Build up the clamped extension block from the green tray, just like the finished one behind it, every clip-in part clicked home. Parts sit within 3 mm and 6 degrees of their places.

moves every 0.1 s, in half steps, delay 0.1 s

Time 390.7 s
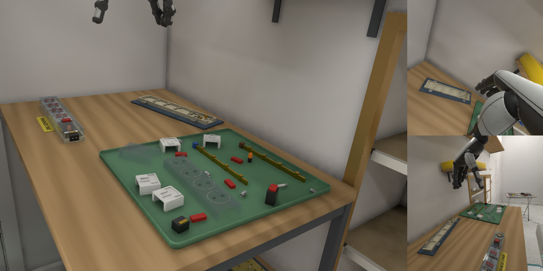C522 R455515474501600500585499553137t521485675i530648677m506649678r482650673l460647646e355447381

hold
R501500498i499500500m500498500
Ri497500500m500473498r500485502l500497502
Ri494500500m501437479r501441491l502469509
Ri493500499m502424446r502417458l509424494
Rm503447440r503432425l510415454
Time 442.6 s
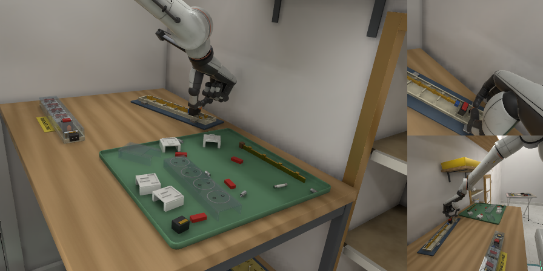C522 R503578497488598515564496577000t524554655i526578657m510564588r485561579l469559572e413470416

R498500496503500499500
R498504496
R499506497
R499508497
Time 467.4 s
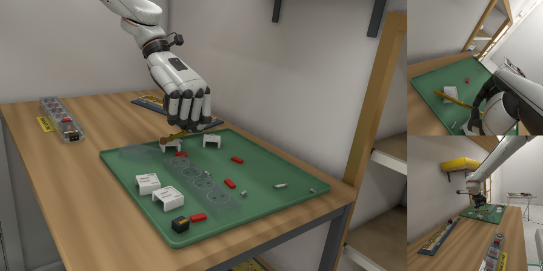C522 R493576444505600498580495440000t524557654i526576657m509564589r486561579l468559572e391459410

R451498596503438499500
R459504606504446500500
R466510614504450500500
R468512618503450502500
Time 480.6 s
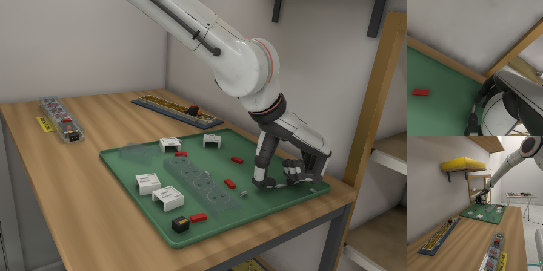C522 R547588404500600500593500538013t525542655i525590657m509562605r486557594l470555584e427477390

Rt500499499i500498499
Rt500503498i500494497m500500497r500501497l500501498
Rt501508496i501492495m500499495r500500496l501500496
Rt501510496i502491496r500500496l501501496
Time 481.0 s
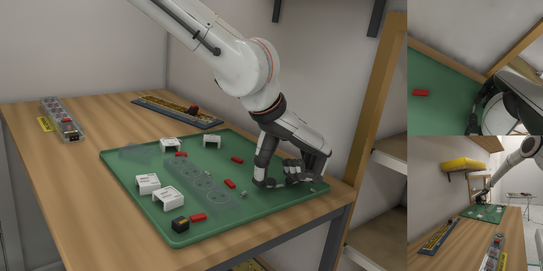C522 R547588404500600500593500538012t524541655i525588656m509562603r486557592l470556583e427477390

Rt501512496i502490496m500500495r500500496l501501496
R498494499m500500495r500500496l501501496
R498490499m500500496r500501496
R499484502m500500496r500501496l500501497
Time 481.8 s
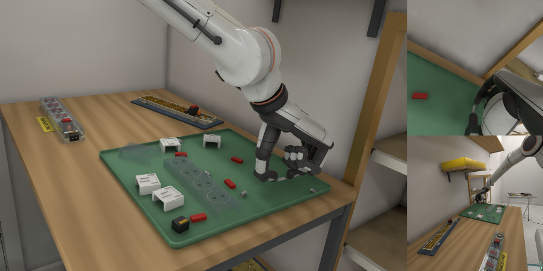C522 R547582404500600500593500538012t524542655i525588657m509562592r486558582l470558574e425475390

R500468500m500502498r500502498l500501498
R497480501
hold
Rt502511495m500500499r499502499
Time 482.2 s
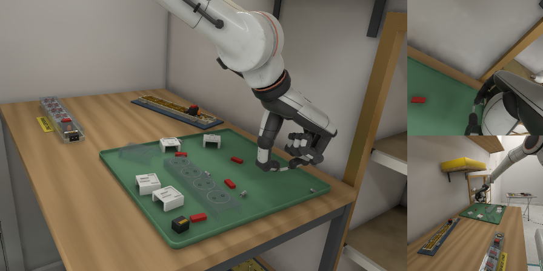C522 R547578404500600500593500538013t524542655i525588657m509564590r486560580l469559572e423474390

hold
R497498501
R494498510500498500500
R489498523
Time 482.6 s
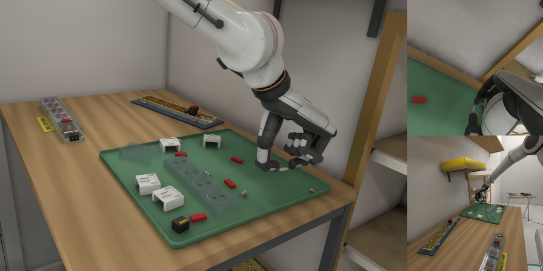C522 R546578405500600500592500538013t525542655i525588657m509564589r485561579l469559572e423474390

R478496545500494500500
R468496567500492500500
R459496590500490500500
R451496604500488500500
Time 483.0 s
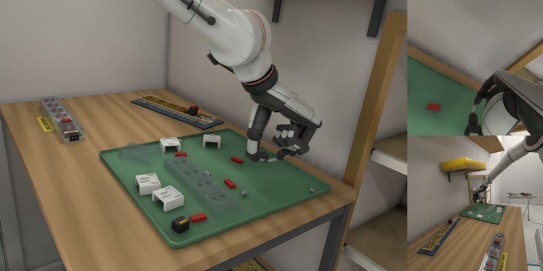C522 R540578419500600500590500543013t525542655i525588657m509564589r485561579l469559572e419471395

R447496610500486500500
R449496611501486498500
R448496613503486499500
R449496611502486501500
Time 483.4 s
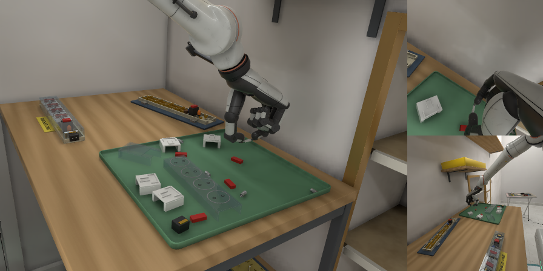C522 R529577443501600500585499552013t525542655i525588657m509564589r485561579l469559572e413467402

R449496611502486501500
R448496613502486501500
R449496611502486501500
R449498611502486501500
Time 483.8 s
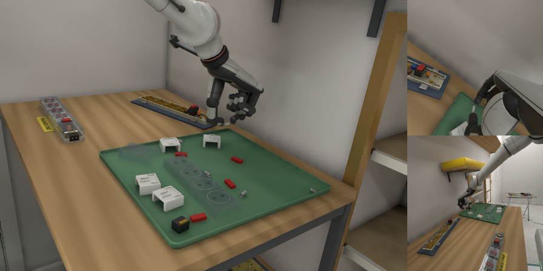C522 R520577464501600500580500560013t525542655i525588657m509564589r485561579l469559572e410467407

R450498610503486499500
R452500602503488499500
R460504585503490499500
R470508564502492501500
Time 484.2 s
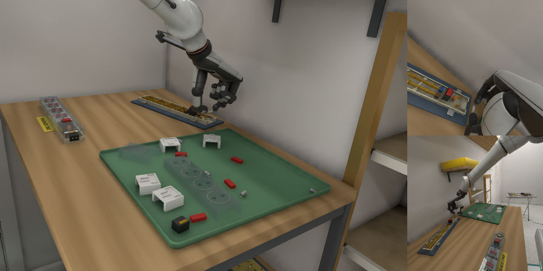C522 R509577487501600500574499567013t525542655i525588657m509564589r485561579l469559572e408467415

R482508538
R492508518503498499500
R498504503503498499500
hold
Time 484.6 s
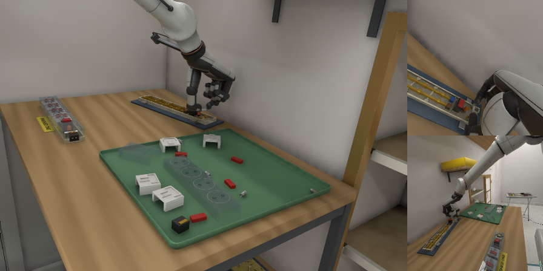C522 R506579495501600500572499570013t525542655i525588657m509564589r485561579l469559572e408468419

hold
R498498499
hold
R499502497502500501500
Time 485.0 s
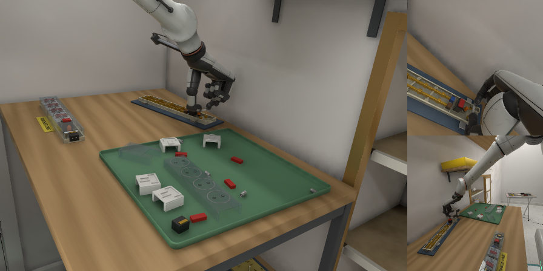C522 R506579495501600501572499570013t525542655i525588657m509564589r485561579l469559572e409469419

R502506497502498501500
R502508497
R498508499
R497508498
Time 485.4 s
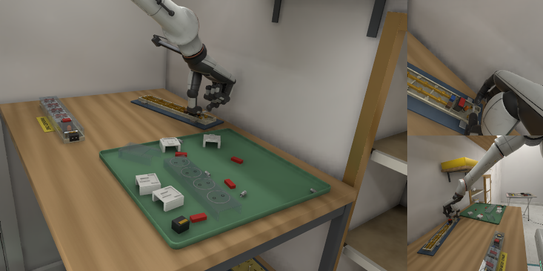C522 R506581495500600501571499570013t525542655i525588657m509564589r485561579l469559572e410469419

R498510499
R500506500
R498506499
R497508498
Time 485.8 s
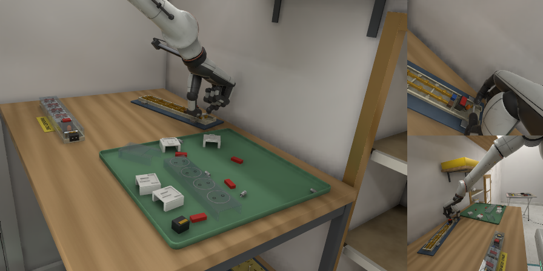C522 R506583495500600501571499570013t524542655i525588657m509564589r485561579l469559572e410470419

R497512498
R497514498
R497514498
hold
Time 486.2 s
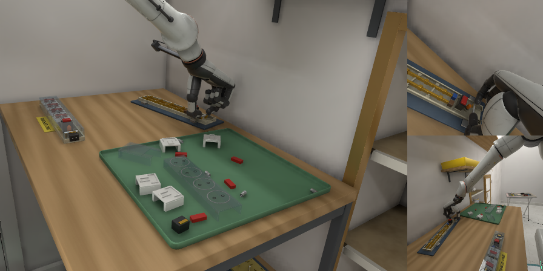C522 R507584495501600502571498570013t524542654i525588656m509564589r485561579l469559572e411470419

hold
R498498499500500500500
hold
hold
hold
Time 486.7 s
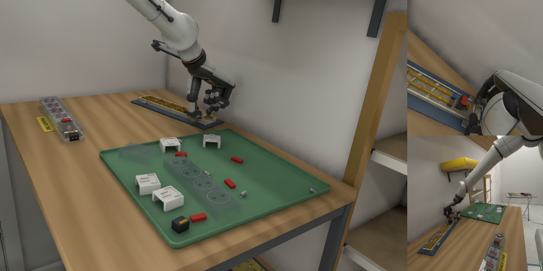C522 R507584495501600502571498570013t524542654i525588657m509564589r485561579l469559572e411470419

R498498499
hold
Rt503512496i501490496
hold
Rt503511496
R499502497t501505498i501495498r501500500l499500500
R498510496t500499500i501500500
R498512496i500501500
Rt500498500i500502500
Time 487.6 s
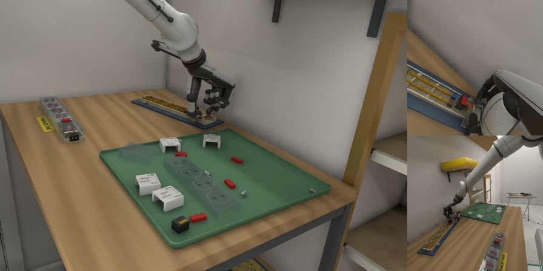C522 R507584495501600502571498570013t524541654i525588656m509564589r486561579l468559572e411470419

Rt500497500i499503500r499500500l501500500
Rt499496500i499504500
R497504498i499504501
R497504498t500496501
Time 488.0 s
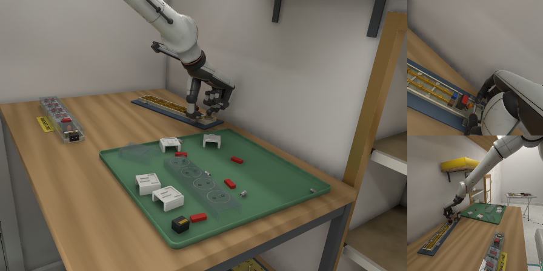C522 R506585495501600502571498570017t524539654i525590655m509564589r486561579l468559572e411470419

Ri499504502
hold
R498500496
R498496496i499504503
R499490497t500498501
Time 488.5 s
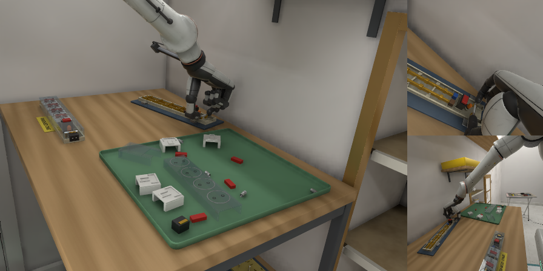C522 R506585495501600502571498570020t524536654i524592656m509564589r486561579l468559572e411470419

R498482499t500501500i500503502
R498476499t500503500m500500502r500499501l501499501
R498472499t500504500i500499499m500499508r500499502l500500504
R501478498m500499508r500497509l501499505
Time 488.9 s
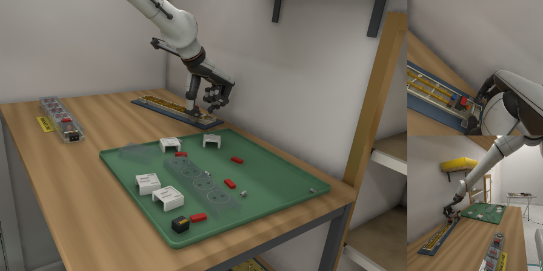C522 R506581495501600502571498570021t524537655i524595658m509563590r486560580l468559573e409469418

R501488498i500499499m500500509r500498506l502496506
Ri500499499m499500508r500499504l502497507
Rm499499507r500500503l500500504
Rl500501504
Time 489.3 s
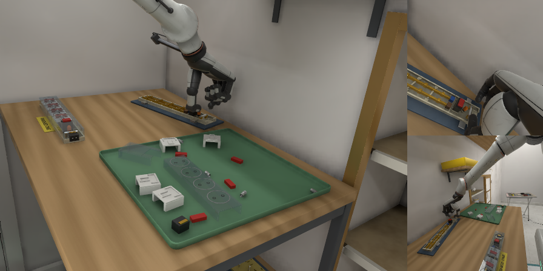C522 R506579495501600502571498570018t524539655i524594657m509562602r486558587l470555581e409468418

Rm500500502r500500503
Rr500500503
R499498497r500500503l501499501
Rl501499501
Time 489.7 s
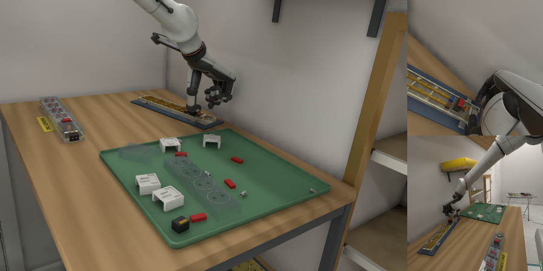C522 R506579495501600502571498570018t524539655i524594657m509562605r486558592l469556584e409468418

Rr500499502
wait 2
R495498488498502499500t500497500i500503500
R490496473498506499500t499495500i499505500
R481492449497512498500
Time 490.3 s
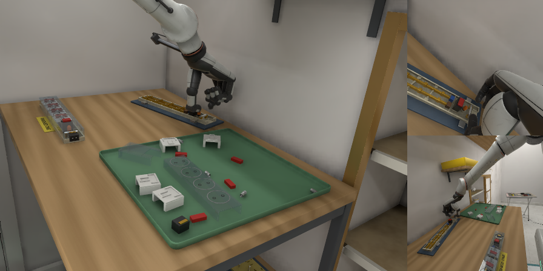C522 R506579494501600501571499570019t524539655i524595657m509562605r486557594l470555585e408468418

R473490424493518496500
R462486402491524495500
R458486385490530494500t500499500
R457486380489532496500
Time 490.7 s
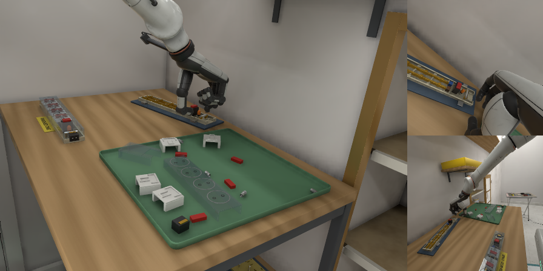C522 R501577479504600498580499560025t523534655i523599657m509562605r486557594l470555585e399462411

R457488383486530496500
R461490385485528498500
R463494393487526499500
R469504415488522500500
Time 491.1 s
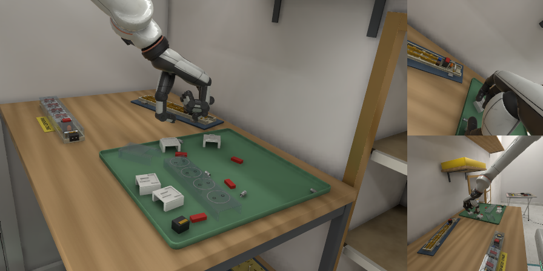C522 R492575453506599490591499541026t523533655i523599657m509562605r486557594l470555585e383456401

R478512439488516500500
R488516465491510499500
R495514485
R498510496
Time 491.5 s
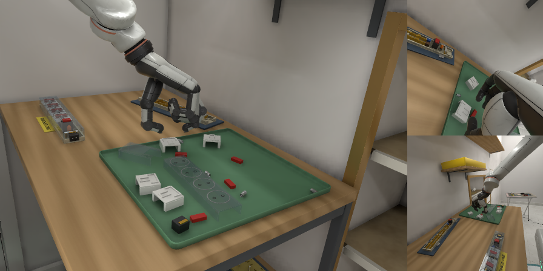C522 R487577439505599484596499529026t523533655i523599657m509562605r486557594l470555585e378455398

hold
hold
hold
R495506509
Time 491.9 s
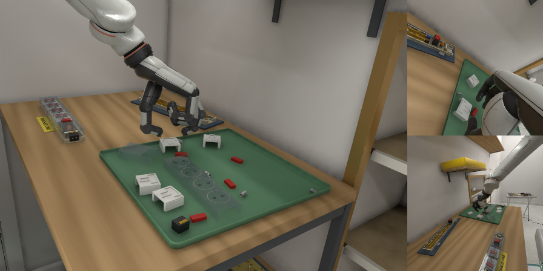C522 R487578439505598483596500529026t523533655i523599657m509562605r486557594l470555585e378455398

R492514518
R492516518
R496514511
R497518505
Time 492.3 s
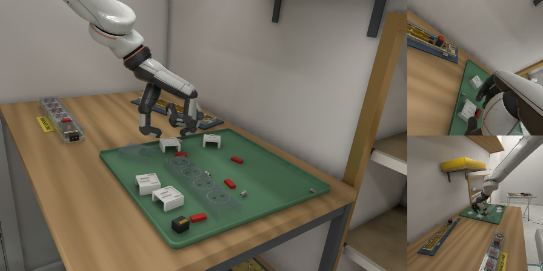C522 R485581442505598483596500529026t523533655i523599657m509562605r486557594l470555585e380455400

R497520501
R498516499502500501500
R499510497
hold
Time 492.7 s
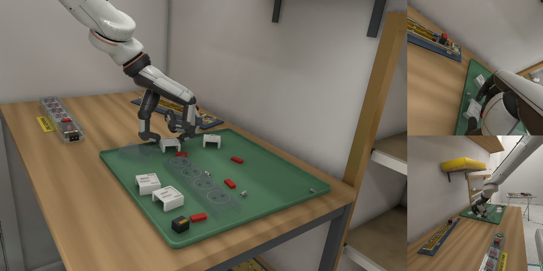C522 R485585442504599483596501529026t523533655i523599657m509562605r486557594l470555585e383456401

hold
hold
R500498500t501507500i501495500
hold
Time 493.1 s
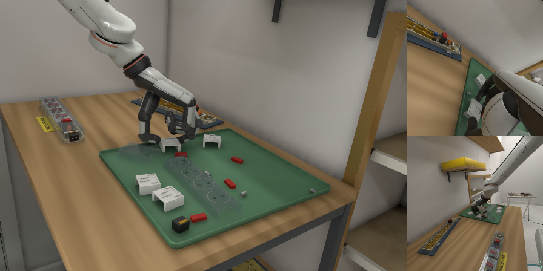C522 R485585442504599484596500528024t523535655i524598657m509562605r486557594l470555585e383456401

Ri501495500
Rt500502499i500497499r500500499
Rt500503498i500496498m500500497r500501497l500501498
Rt500504498m500500496l500501497
R498498499m500500496r500501497l500501497
R498494499t501504499i501496499m500500497r500500497l501500498
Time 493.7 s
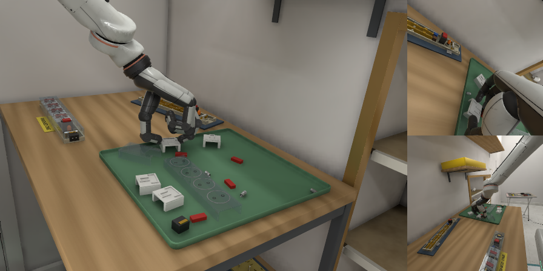C522 R485585442504599484596500529021t523537655i524596656m509562602r486558591l469556582e383456401

R500488500
R501482498
R501476498
R498470499
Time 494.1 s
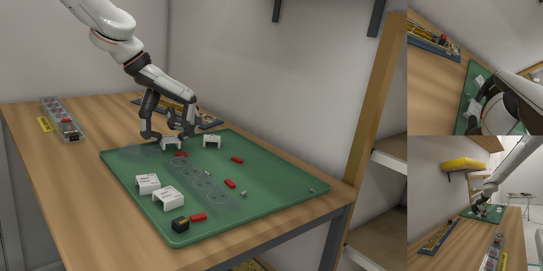C522 R485583442505599484596500529021t524537655i524596657m509562600r486557589l470556581e381455400

R498468499
R500468500
R500476500
R500488500
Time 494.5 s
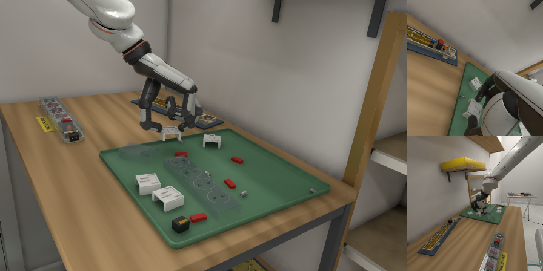C522 R485576442505599484596500529021t524537655i524596657m509562600r486557589l470556581e377455398

hold
hold
hold
R497498510500498500500
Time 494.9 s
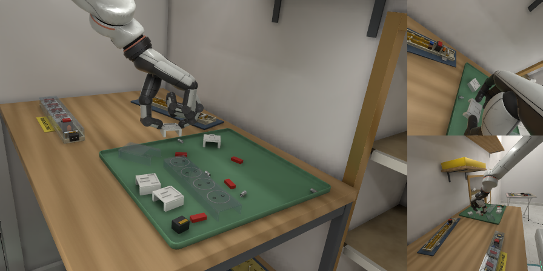C522 R485575443505599484596500529021t524537655i524596657m509562600r486557589l470556581e377455398

R492498525500494500500
R483498553500490500500
R475498578500486500500
R468498602502482501500
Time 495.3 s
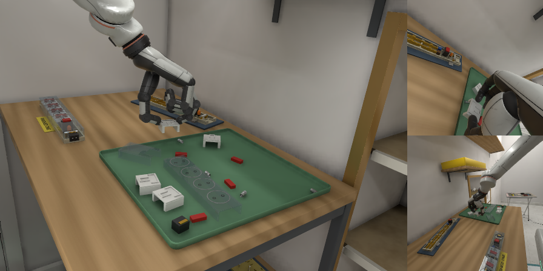C522 R482575453506598483594500535021t524537655i524596657m509562600r486557589l470556581e378455400

R464498618504478500500
R461498623503478502500
R464498622503478502500
R463498624504476500500
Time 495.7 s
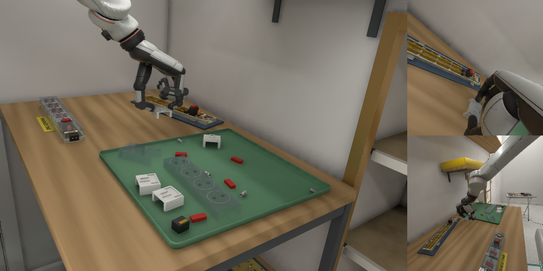C522 R475575480508599485587501550021t524537655i524596657m509562600r486557589l470556581e382456407

R463498624504476500500
R462498626505478503500
R463498624505478503500
R464498625506476501500
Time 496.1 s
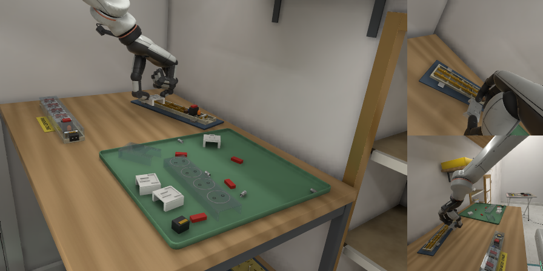C522 R466575507509599488577501563021t524537655i524596657m509562600r486557589l470556581e386460418

R467498617504478500500
R469502600503480502500
R476506581505484503500
R485506549506490501500
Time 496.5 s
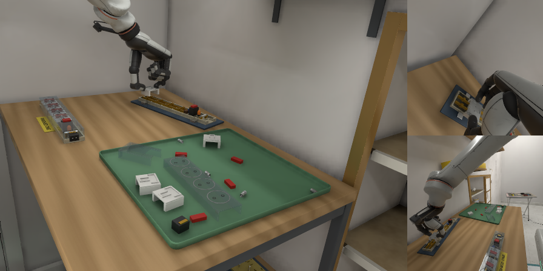C522 R460576530510599489567501574021t524537655i524596657m509562600r486557589l470556581e389465429

R493504524
R500504507
R504504498
R503502495
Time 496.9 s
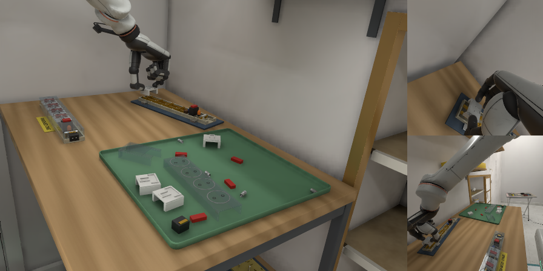C522 R459577534510599491566500575021t524537655i524596657m509562600r486557589l470556581e390466431

hold
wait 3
R500498496
hold
R500496496
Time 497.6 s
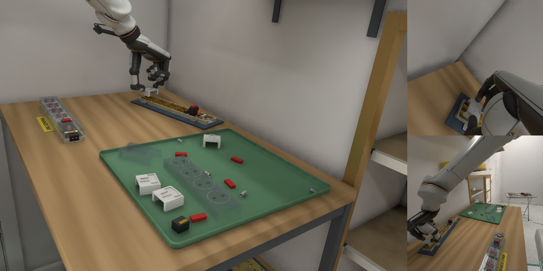C522 R459578533510599492566500575021t524537655i524596657m509562600r486557589l470556581e390466431

hold
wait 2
R500500500
R500502500
R497506501498498499500
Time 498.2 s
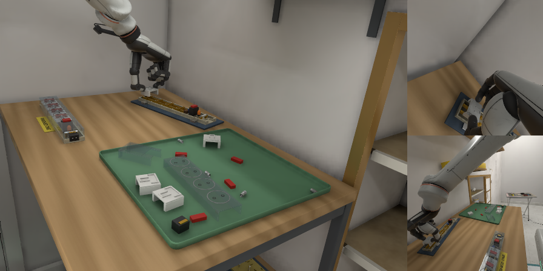C522 R460578533510599492566500575021t524537655i524596657m509562600r486557589l470556581e390466432

R497508501
R499510497500500500500
R501508494
R501504494
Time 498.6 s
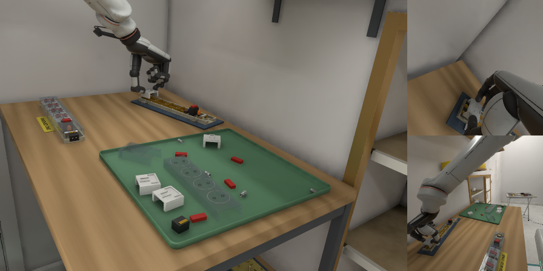C522 R459580534510599491565500576021t524537655i524596657m509562600r486557589l470556581e390467432

R502502497
R502502497
R501502498
R499502497
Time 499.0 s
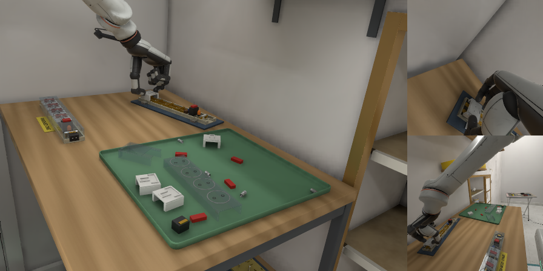C522 R460581533510599491565500576021t524537655i524595657m509562600r486557589l470556581e391467433

R499504497t500506498m500500499r500501499l500500499
Rt501507498i500495498m500500498r500501498l500501498
hold
Rt501508498i501494498m500500498r499501498l500500498
